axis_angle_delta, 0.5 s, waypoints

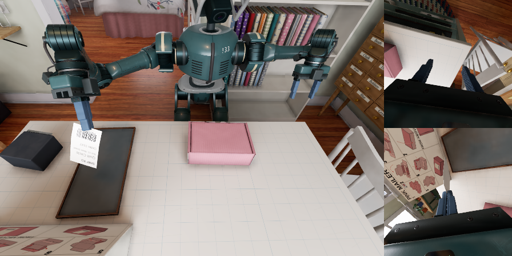R 565 -390 246, 60 12 -79, -80 12 -59, 0. L 336 355 155, 27 -1 -96, 3 100 0, 70. Base. Camera 892 -151 584, -67 7 -74, 7 100 3

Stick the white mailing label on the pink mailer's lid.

right position: 0.3 13.9 -0.9; rotation: 0.92 0.30 0.24 3.1; gripper: 0.0
left position: 0.0 0.4 0.0; rotation: -0.07 0.13 0.99 1.3
base: 0.0 0.0 0.0
